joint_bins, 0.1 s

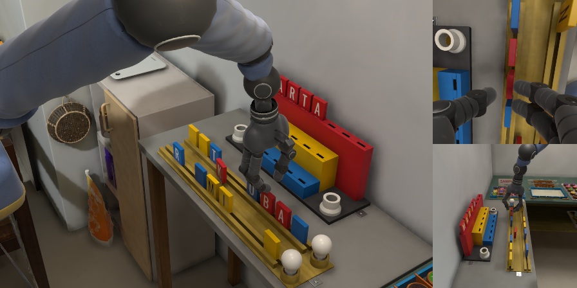R joints -9 123 -6 124 -54 11 -34, 561 -588 109, 14 -4 -99, -96 26 -14, 22, tips 0 -23 177, 15 21 178, -15 21 178. Torso joints 569. Camera -241 -1166 841, 61 57 -54, 68 -73 0

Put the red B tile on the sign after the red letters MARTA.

127 127 128 128 129 126 128 36 128 128 128 128 128 128 128 128 128 128
